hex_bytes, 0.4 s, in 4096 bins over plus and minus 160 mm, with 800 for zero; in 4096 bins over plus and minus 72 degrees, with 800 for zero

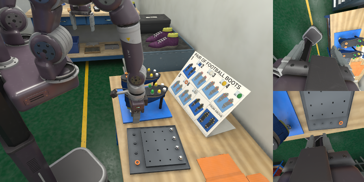R 11 562 530, 0 100 1, 18 1 -98, 30. L -284 333 983, 0 100 0, 99 0 -16, 94. Base. Camera 724, 2 62 79, 100 -3 0

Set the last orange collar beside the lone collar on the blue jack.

7B0BFAA59800800800AF57FE803800800800800000800800800
